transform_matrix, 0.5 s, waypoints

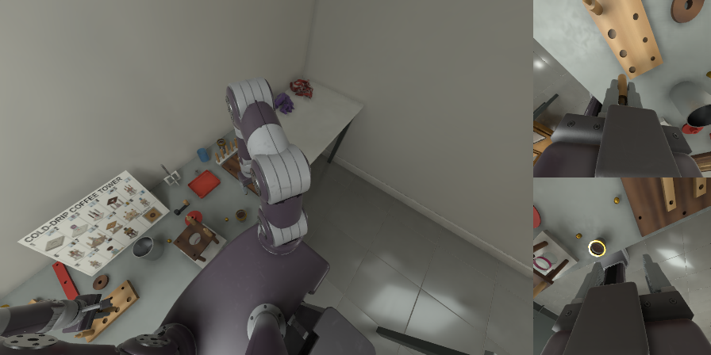R 310 -306 240, 0 1 -100, -24 -97 -1, 70. L 386 390 140, 0 2 -100, 74 -68 -1, 17. Base. Head -48 58. Camera -11 -50 965, 36 -39 -85, -74 -67 0
right matrix: 0.971 -0.241 0.002 0.310 -0.241 -0.970 0.008 -0.306 0.000 -0.008 -1.000 0.240; gripper: 0.070
left matrix: 0.677 0.736 0.004 0.386 0.736 -0.677 0.016 0.390 0.015 -0.008 -1.000 0.140; gripper: 0.017
base: 0.000 0.000 0.000
head: -0.832 1.012

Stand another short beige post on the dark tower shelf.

right matrix: 0.971 -0.241 0.003 0.310 -0.241 -0.971 0.009 -0.306 0.001 -0.009 -1.000 0.240
left matrix: 0.678 0.735 -0.002 0.341 0.735 -0.678 0.008 0.223 0.005 -0.007 -1.000 0.226; gripper: 0.000
